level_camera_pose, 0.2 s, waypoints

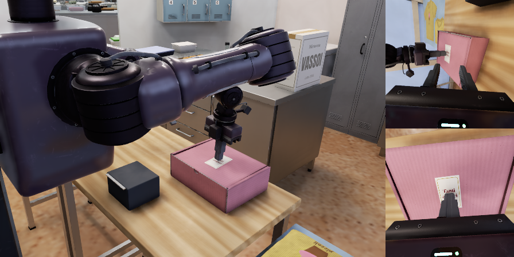R 95 497 892, -6 100 6, 66 8 -74, 0. L -50 420 1016, 57 50 -65, -34 87 37, 40. Base. Camera 603, 1 41 91, 100 -3 0
R524624473494600506566508426000 L488605504557550435466587537040 B500500500

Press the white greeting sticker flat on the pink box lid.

R522626471494600506566508426001 L487605504557550435466587537040
